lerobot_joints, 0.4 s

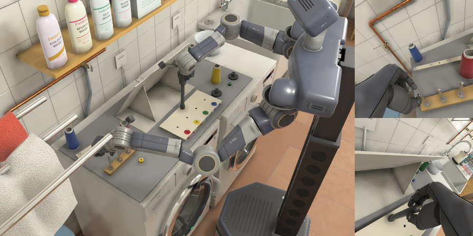R joints 1 93 -97 68 69 -112 133, 534 -53 185, 0 -1 -100, 35 -94 1, 11, tips 15 34 125, 24 60 125, 5 60 126, -10 43 56, -22 42 51. L joints 42 64 -38 43 58 -65 -18, 676 405 133, 4 -21 -98, -100 4 -5, 8, tips 15 -30 124, 15 -63 126, 6 -44 74, -10 -41 66, -21 -39 60. Torso joints 635. Base. Camera 68 1162 1229, 27 -66 -70, -93 -38 0
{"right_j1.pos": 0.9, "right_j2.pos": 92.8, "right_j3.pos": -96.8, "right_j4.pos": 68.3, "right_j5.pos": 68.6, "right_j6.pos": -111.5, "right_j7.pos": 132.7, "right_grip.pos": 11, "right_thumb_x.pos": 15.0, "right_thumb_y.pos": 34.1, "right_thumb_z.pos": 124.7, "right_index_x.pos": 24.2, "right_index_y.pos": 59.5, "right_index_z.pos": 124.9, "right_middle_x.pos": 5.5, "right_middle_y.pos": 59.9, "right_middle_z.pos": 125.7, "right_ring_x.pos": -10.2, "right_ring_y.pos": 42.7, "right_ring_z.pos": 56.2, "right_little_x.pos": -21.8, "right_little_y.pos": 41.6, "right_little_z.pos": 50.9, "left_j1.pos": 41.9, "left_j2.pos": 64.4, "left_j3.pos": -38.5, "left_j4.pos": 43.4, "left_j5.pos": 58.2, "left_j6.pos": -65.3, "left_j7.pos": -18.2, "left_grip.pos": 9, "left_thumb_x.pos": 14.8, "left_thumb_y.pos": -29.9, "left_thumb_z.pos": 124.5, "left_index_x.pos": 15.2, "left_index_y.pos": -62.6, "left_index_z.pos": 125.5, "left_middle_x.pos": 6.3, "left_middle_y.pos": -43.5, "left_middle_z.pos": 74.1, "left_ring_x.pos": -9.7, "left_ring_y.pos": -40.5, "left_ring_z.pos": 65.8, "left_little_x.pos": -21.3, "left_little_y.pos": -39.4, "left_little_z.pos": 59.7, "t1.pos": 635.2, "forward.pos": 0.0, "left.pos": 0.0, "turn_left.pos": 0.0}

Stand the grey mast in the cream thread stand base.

{"right_j1.pos": 2.8, "right_j2.pos": 95.6, "right_j3.pos": -100.0, "right_j4.pos": 73.0, "right_j5.pos": 70.3, "right_j6.pos": -106.6, "right_j7.pos": 129.1, "right_grip.pos": 22, "right_thumb_x.pos": 14.8, "right_thumb_y.pos": 28.0, "right_thumb_z.pos": 124.7, "right_index_x.pos": 24.1, "right_index_y.pos": 65.0, "right_index_z.pos": 125.4, "right_middle_x.pos": 5.4, "right_middle_y.pos": 65.5, "right_middle_z.pos": 125.7, "right_ring_x.pos": -10.3, "right_ring_y.pos": 42.3, "right_ring_z.pos": 57.1, "right_little_x.pos": -21.6, "right_little_y.pos": 41.1, "right_little_z.pos": 52.9, "left_j1.pos": 42.0, "left_j2.pos": 64.4, "left_j3.pos": -38.5, "left_j4.pos": 43.6, "left_j5.pos": 58.1, "left_j6.pos": -65.4, "left_j7.pos": -18.1, "left_grip.pos": 8, "left_thumb_x.pos": 14.7, "left_thumb_y.pos": -29.8, "left_thumb_z.pos": 124.5, "left_index_x.pos": 15.0, "left_index_y.pos": -62.9, "left_index_z.pos": 125.5, "left_middle_x.pos": 6.2, "left_middle_y.pos": -43.5, "left_middle_z.pos": 74.0, "left_ring_x.pos": -9.7, "left_ring_y.pos": -40.6, "left_ring_z.pos": 65.9, "left_little_x.pos": -21.1, "left_little_y.pos": -39.4, "left_little_z.pos": 59.8, "t1.pos": 634.2, "forward.pos": 0.0, "left.pos": 0.0, "turn_left.pos": 0.0}
